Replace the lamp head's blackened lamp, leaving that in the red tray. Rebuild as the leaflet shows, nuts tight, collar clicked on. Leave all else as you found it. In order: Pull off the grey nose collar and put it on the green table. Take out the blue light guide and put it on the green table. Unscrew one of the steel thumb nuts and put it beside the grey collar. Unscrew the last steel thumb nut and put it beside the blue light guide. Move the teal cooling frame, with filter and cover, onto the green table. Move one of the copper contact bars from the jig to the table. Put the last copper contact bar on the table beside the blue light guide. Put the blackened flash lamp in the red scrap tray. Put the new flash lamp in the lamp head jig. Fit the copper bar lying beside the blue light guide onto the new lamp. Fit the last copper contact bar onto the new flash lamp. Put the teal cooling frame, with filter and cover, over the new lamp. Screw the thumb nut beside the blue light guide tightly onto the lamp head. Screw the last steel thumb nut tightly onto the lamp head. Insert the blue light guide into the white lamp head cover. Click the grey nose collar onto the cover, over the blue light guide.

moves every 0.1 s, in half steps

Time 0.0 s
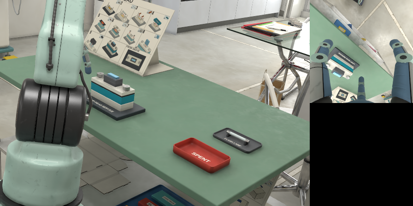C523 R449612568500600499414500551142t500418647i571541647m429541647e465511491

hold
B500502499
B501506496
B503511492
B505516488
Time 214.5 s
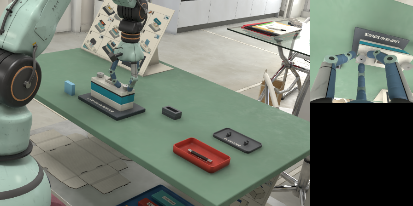C523 R494636597500600500445500583033t500476647i521512647m479512647e462520536

R500500500500382500500
R500500500499380498500
R500500500499378498500t500505500i496498500m504497500
R500500500500380500500
R500500500500390500500t500505500i496498500m505497500
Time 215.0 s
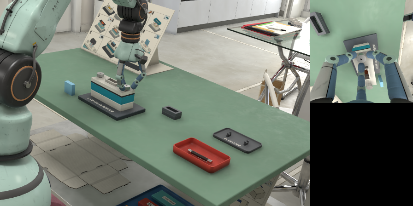C523 R494636597500600500401500486027t500479647i519511647m481511647e462520536

R500500500500432500500t500505500i496497500m505497500
R500500500500476500500t500505500i496497500m505497500
Rt500503500i496497500m501500500
Rt500503498i497498498m505498497
R499502498500508500500t500506497i492496496m510495495
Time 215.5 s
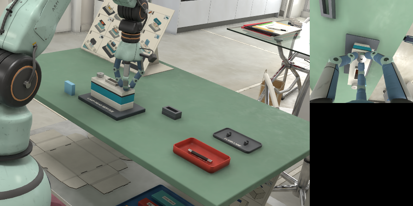C523 R494636597500600500410500457021t500482647i516509647m483509647e462520536

R500502500500546500500t500509495i489494493m513493493
R500500500500588500500t500507497i492495496m510494495
R500500500500606500500t500507497i491496496
R499500498500610500500t500508496i490495495m511493494
R499500498500610500500t500509496i489494495m512492494
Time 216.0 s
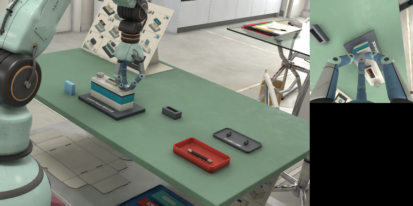C523 R494636597500600500404500530019t500483646i516509646m485509647e462520536

R500500500500610500500i488494494m512492493
R500498500501608502500t500510496
R500498500501612502500
R499500498500612500500
R499500498500610500500
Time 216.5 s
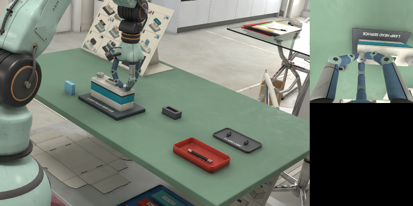C523 R494636597500600500478500598019t500483646i515509646m485509646e462520536

R500498500500610500500
R500498500500612500500
R500500500503610500500
R500500500503610500500
R500498500500610500500
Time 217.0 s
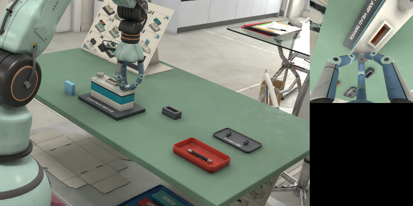C523 R494636597500600500573500568019t500483646i515509646m485509646e462520536

R500498500500610500500m512491494
R500500500500610500500
R500500500501612502500
R500498500502610499500
R500498500502610499500
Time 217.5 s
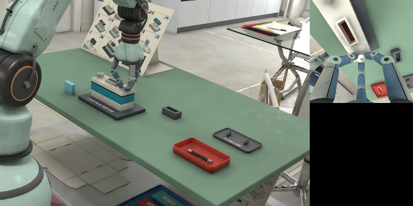C523 R494636597500600500596500472019t500483647i516509646m485509647e462520536

R500500500500610500500
R500500500501612502500
R500500500500610500500
R500498500500610500500
R500500500500610500500
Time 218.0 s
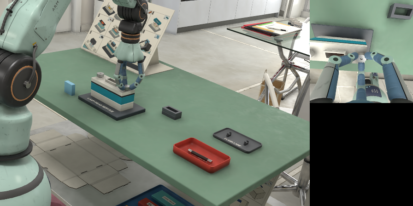C523 R494636597500600500524500403019t500483647i516509646m485509647e462520536

R502500499502602499500
R502498499500564500500
R500498500500524500500
hold
hold
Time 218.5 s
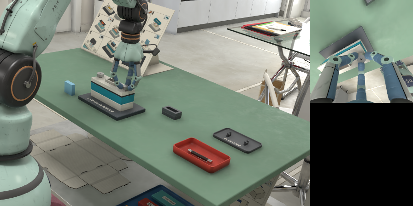C523 R494636597500600500475500403019t500483647i515509646m485508647e462520536

R502500499500498500500t500508496i491496496m509493495
R502500499500488500500t500503499i497499499m503498499
R500500500500448500500t500499500i501500500m499501500
R500500500499406498500t500497500i503501500m498502500
R500500500499384498500t500495500i505502500m496503500
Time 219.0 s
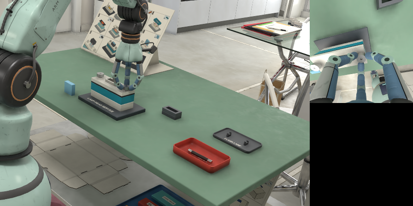C523 R494636597500600500513500401023t500481647i516510647m483509647e462520536

R500500500500380500500t500493500i506503500m495503500
R500500500500382500500i504502500m496502500
R500500500500382500500t500498499i502501500
R500500500500382500500
R500500500499380498500t500501500
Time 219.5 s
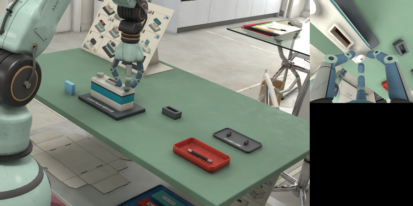C523 R494636597500600500595500469034t500475646i521512646m478512647e462520536

R500500500499384498500
R500500500498380501500
R500500500498382501500
R500500500500380500500
R500500500500380500500
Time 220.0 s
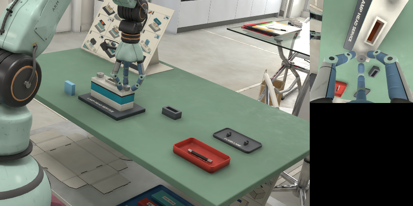C523 R494636597500600500571500571033t500475647i521512646m478512647e462520536

R500500500499380498500
R500500500499380498500
R500500500500380500500
R500500500500382500500
R500500500499384498500
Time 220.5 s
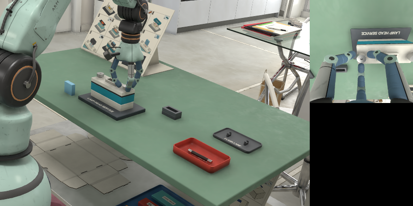C523 R494636597500600500466500594033t500475647i521512646m478512647e462520536

R500500500499382498500
R500500500500380500500
R500500500500380500500
R500500500499380498500
R500500500499382498500
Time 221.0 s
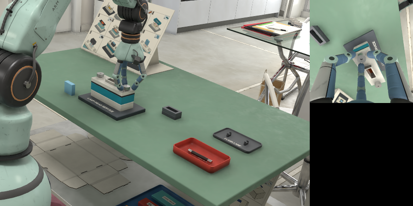C523 R494636597500600500401500510033t500475647i521512646m478512647e462520536

R500500500500382500500t500506500i496498500m505497500
R500500500500380500500
R500500500499390498500t500506500i496498500m506497500
R500500500499432498500t500506500i496498500m506497500
R500500500500476500500t500506500i496498500m506497499
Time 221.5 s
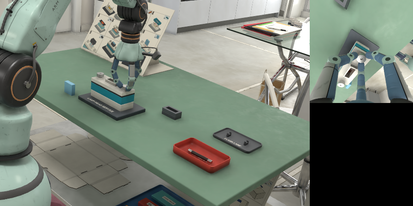C523 R494636597500600500434500425022t500482647i517510647m483509647e462520536

Rt500500499i496497500m501500499
Rt500504498i497497498m506497497
R499500498500508500500t500508496i492495495m511494494
R500500500500546500500t500514494i487492492m517491491
R500500500500586500500t500513494i488493493m515492492
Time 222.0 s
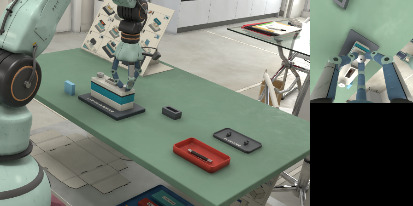C523 R494636597500600500425500434019t500483647i516509646m485509647e462520536

R500500500500606500500i486493493m515490492
R499500498501610502500t500514493i484492491m516488490
R499498498501608502500t500515492i483491490m518487488
R500498500500608500500t500516492i482491490m519487488
R500500500500612500500
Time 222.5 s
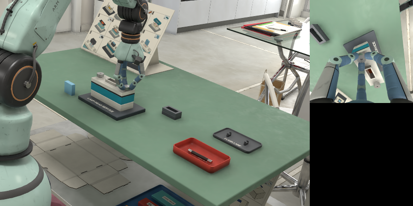C523 R494636597500600500404500529018t500484647i515509646m485509647e462520536

R500498500500608500500
R500498500500610500500
R500500500500612500500
R500498500501610502500m518486488
R500498500501610502500
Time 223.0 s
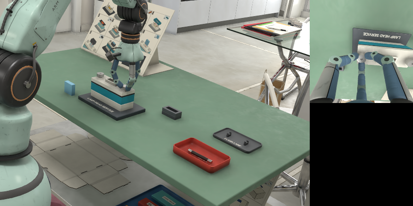C523 R494636597500600500475500597018t500484647i515509646m486509647e462520536

R500498500500610500500
R500498500500610500500
R500498500502610499500
R500498500503610500500
R500498500501610502500
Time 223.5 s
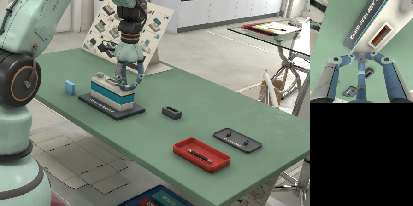C523 R494636597501600500563500577018t500484647i515509646m485509647e462520536

R500498500500606500500
R500498500500588500500m518485488
R500498500500566500500
R500498500500556500500
R500498500502556499500
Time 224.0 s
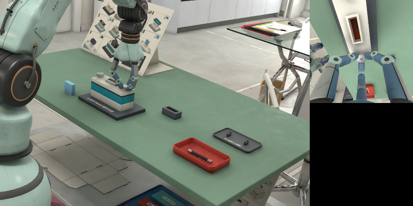C523 R494636597500600499600500502018t500484647i515509646m485509647e462520536

R500498500502556499500
R500498500500556500500
R500498500501556502500m517484488
R500498500501556502500
R500498500500556500500
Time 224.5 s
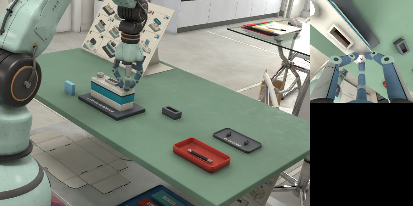C523 R494636597500600500587500451018t500484647i516508646m486509647e462520536

R500498500500556500500i481492490m516483488
R500498500500556500500
R500498500500554500500
R500498500500540500500i481493490m515482488
R500498500502528499500
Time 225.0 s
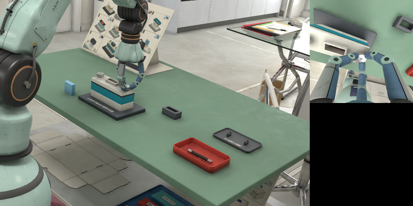C523 R494636597500600500555500417018t500484647i516508646m487510647e462520536

R500498500502522499500i480494490m514481489
R500500500500494500500
Rm513480489
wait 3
Rt500511495i488495494m511490493
Rt500503499i497499499m502497499
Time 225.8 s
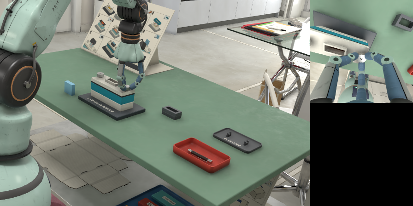C523 R494636597500600500554500416018t500483647i515509646m486509647e462520536

Rt500498500i501501500m499501500
Rt500496500i503502500m496501500
Rt500493500i505503500m493503500
Rt500493499i507504500m492502499
Rt500496500i504502501m495502500
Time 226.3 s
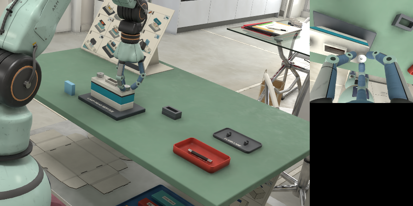C523 R494636597500600500554500416031t500476647i520512646m481512647e462520536

hold
R500496500
R500482500i499499500
R490468506t500502499i498498499m502498499
R455464527500494500500t500507497i491495496m508495496
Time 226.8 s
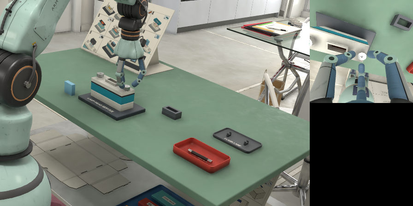C523 R493633597500600500554500416034t500475647i522513647m478513647e461518534

R421468549498490501500t500502499i497498499m502498499
R397484564498488501500t500507498i491495497m508495497
R385500571500488500500t500511496i487492494m513492494
R383506572500488500500t500498502i503502502m497502502
R383512570501488502500
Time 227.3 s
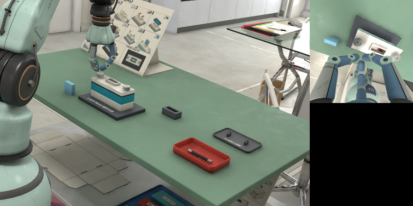C523 R466629614500600499562499422008t500486643i509505642m490506642e451520542

R389530567501488502500
R400552561501488502500t500496501
R422566550501490502500
R443564535
R473538515501498502500
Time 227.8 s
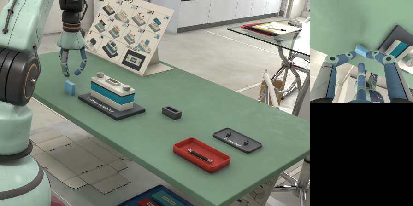C523 R442642629500600499569499428030t500477647i519511647m480511647e441532556

R493512504i501500500
hold
hold
hold
hold
R503502500
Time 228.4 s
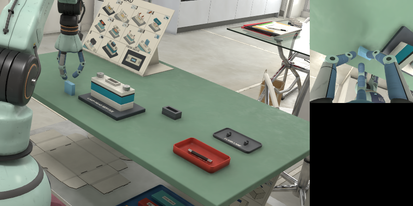C523 R441644629500600500570500428030t500477647i520511647m480511647e441532557

hold
hold
R500518500
R499536498502498499500
R500538500
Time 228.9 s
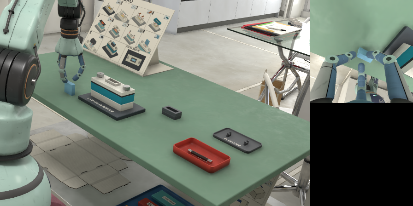C523 R441648629500600500570500429030t500477647i520511647m480512647e441534558

R498530501t500507500i494497500m505497500
R500516500t500513500i489494500m510494500
Rm510494500
Rt500504498i494497498m505497498
Rt500504496i492496494m508496494
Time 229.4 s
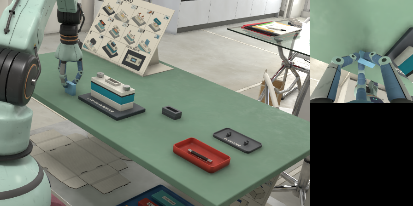C523 R441652629500600500570500429014t500486648i513508648m486508648e441536560

Rt500507495i488494492m512494492
Ri489494493
hold
hold
R500488500i489494494
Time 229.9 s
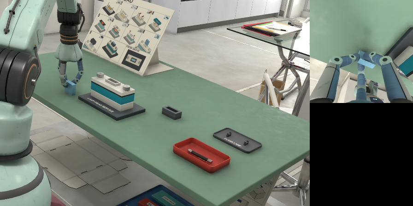C523 R441652629500600500570500429013t500487645i513507646m486507646e441536560

R500474500m512494494
R506452498t500507496i488494493
R515434493
R531416484
R549410477
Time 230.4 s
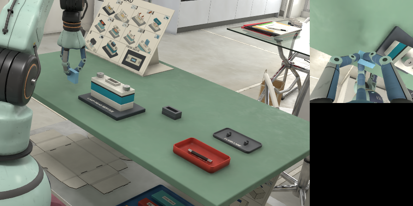C523 R445637628500600501570500429012t500487645i513506646m486507646e443528553

R566420470
R581436463
R590462458
R598482454
R593496458
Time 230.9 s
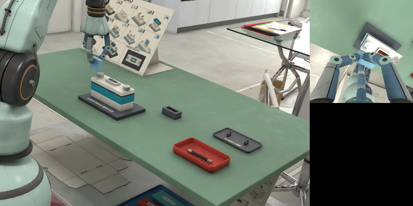C523 R467623617500600501570501429012t500487645i513506646m486507646e451520541

R581504463
R555518475
R528528487
R510522497
hold
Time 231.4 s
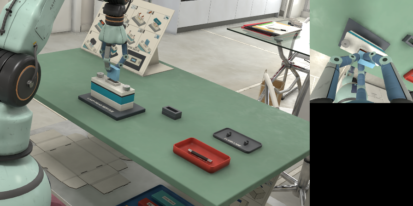C523 R480627611500600500570500429012t500487645i513506646m486507646e456520540

hold
Rt500507497i488495494m513494493
R500500500499500498500
R498504501495502494500
R495506504491504492500
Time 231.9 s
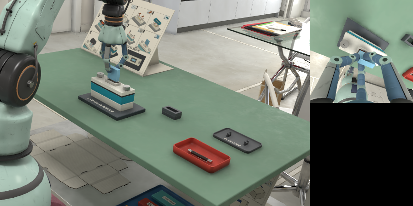C523 R480628611503600498570496428012t500487645i513507646m486507646e455521541

R495506504493502495500
R498506501497500497500
R502506499
R500506500
R500508500
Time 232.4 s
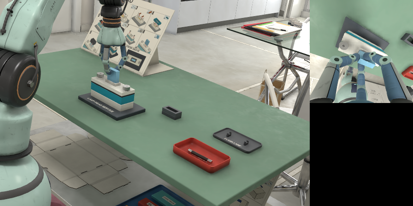C523 R480630612505600495569494428012t500487645i513507646m486507646e455522543

R500508500
R500508500
R500508500
R500510500
R500510500
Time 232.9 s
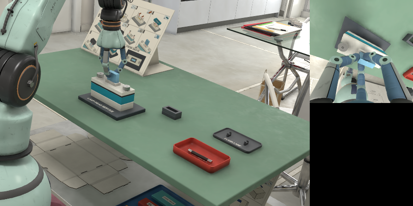C523 R480632612505600495569494428012t500487645i513507646m486507646e455523544

R500510500
R500508500
R500508500
R500508500
hold
